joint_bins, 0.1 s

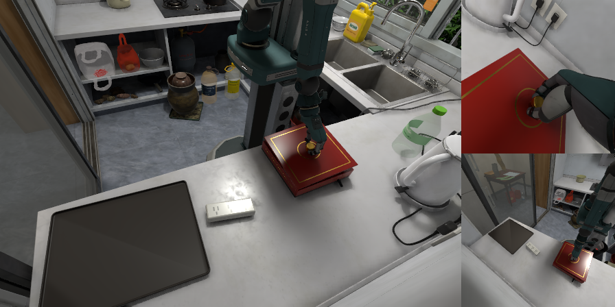R joints -89 38 129 -20 7, 46 457 858, -7 -6 -100, 11 99 -7, 18, tips 15 28 124, 21 62 125, 5 62 125. Torso joints 680. Base. Camera 613 839 1494, -33 -57 -76, -89 45 5

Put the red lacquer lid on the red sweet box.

128 129 128 127 128 9 128 128 128 128 128 128 128 128 128 128 128 128 128
